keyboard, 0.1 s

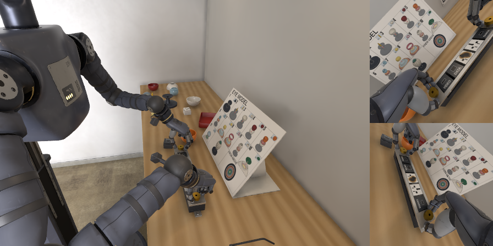R 35 548 488, 0 100 0, 63 0 78, 32, tips 14 24 124, 23 71 125, 6 71 125, -10 42 57, -22 42 51. L -23 549 769, -1 100 1, -99 -1 12, 31, tips 16 -23 123, 24 -70 125, 6 -69 124, -10 -43 56, -22 -42 51. Base. Camera 610, 0 49 87, 100 1 0

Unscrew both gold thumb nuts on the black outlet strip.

R> e11 ring 0 -1 2 L> e11 z2 middle 0 -2 0 ring 0 1 2 little 0 0 2
